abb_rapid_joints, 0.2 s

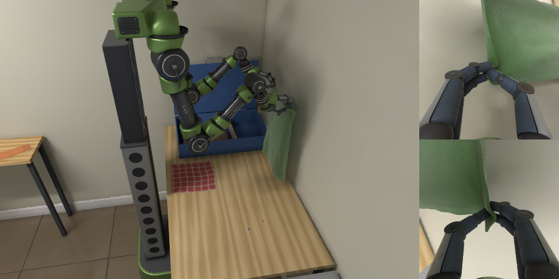R joints -11 7 129 -1 -107 1, 606 -126 1290, 92 15 -36, 35 6 93, 0, tips 0 -5 142, 12 6 145, -12 7 144. L joints 1 10 123 21 -107 -30, 606 105 1290, 73 -61 -31, -24 20 -95, 0, tips 0 5 142, 12 -6 144, -12 -8 145. Torso joints 842. Base. Camera 64 -1236 1963, 12 80 -59, 99 -16 -1
T_ROB_R: MoveAbsJ [-10.7,7.0,129.1,-0.7,-107.1,1.0], vmax, fine, tool0;
T_ROB_R: g_MoveTo 0.0;
T_ROB_R: Set_thumb [0.0,-5.4,142.4];
T_ROB_R: Set_index [11.5,6.3,144.6];
T_ROB_R: Set_middle [-11.5,7.1,144.4];
T_ROB_L: MoveAbsJ [0.9,9.9,123.3,21.3,-106.8,-29.8], vmax, fine, tool0;
T_ROB_L: g_MoveTo 0.0;
T_ROB_L: Set_thumb [0.0,5.5,142.0];
T_ROB_L: Set_index [11.5,-5.6,144.4];
T_ROB_L: Set_middle [-11.5,-8.2,144.8];
Set_torso [842.1];
Set_base [0.0,0.0,0.0];

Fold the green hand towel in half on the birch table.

T_ROB_R: MoveAbsJ [-10.8,8.5,126.0,-0.9,-109.0,2.1], vmax, fine, tool0;
T_ROB_R: Set_thumb [0.0,12.5,132.2];
T_ROB_R: Set_index [11.5,-8.0,137.8];
T_ROB_R: Set_middle [-11.5,-7.5,137.3];
T_ROB_L: MoveAbsJ [-0.2,10.7,121.0,18.4,-108.0,-29.3], vmax, fine, tool0;
T_ROB_L: Set_thumb [0.0,-12.5,131.9];
T_ROB_L: Set_index [11.5,7.8,137.3];
T_ROB_L: Set_middle [-11.5,7.8,136.8];
Set_base [0.1,-0.2,0.0];
